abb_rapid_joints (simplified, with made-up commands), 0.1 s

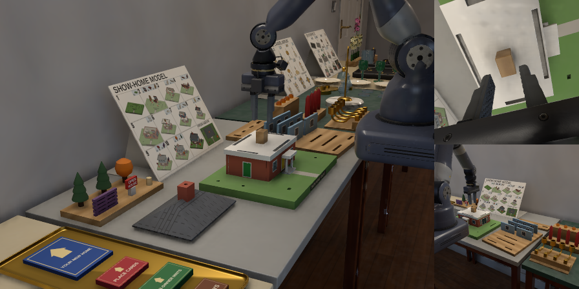R joints -20 35 102 0 43 -69, 428 134 172, 0 1 -100, -100 2 0, 35. Torso joints 591. Base. Camera -65 1353 509, 44 -84 -30, -89 -46 -1
MoveAbsJ [-19.8,34.7,102.2,0.4,42.9,-69.4], v10, fine, tool0;
g_MoveTo 34.8;
Set_torso [590.5];
Set_base [0.0,0.0,0.0];

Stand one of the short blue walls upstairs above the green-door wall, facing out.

MoveAbsJ [-19.9,34.8,102.1,0.4,42.9,-69.3], v40, fine, tool0;
Set_base [1.3,14.9,0.0];
